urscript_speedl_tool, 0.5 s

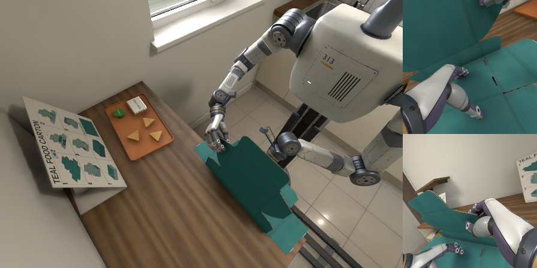R 127 682 384, 49 35 -80, -73 -33 -59, 6, tips 16 47 121, 21 68 125, 4 67 125, -13 66 121, -28 67 109. L 237 828 347, -21 97 13, 71 6 70, 96, tips 15 12 123, 21 -106 124, 4 -107 125, -12 -107 122, -28 -104 102. Base. Camera 1724, 4 84 54, 100 -4 0

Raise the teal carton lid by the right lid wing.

speedl(in_tool([-0.035, 0.159, 0.016, 0.36, 0.00, 0.88]), a=5) # right
rq_move(71) # right
set_thumb([-0.002, -0.074, 0.008]) # right
set_index([0.000, 0.046, 0.000]) # right
set_middle([0.000, 0.036, 0.000]) # right
set_ring([0.000, 0.040, 0.000]) # right
set_little([0.002, 0.036, 0.001]) # right
speedl(in_tool([0.000, -0.001, 0.002, 0.00, 0.00, 0.00]), a=5) # left
rq_move(0) # left
set_thumb([0.000, 0.000, 0.000]) # left
set_index([0.000, 0.000, 0.000]) # left
set_middle([0.001, 0.002, 0.000]) # left
set_ring([0.000, 0.000, 0.000]) # left
set_little([0.000, 0.000, 0.000]) # left
set_base([0.000, 0.000, 0.000])
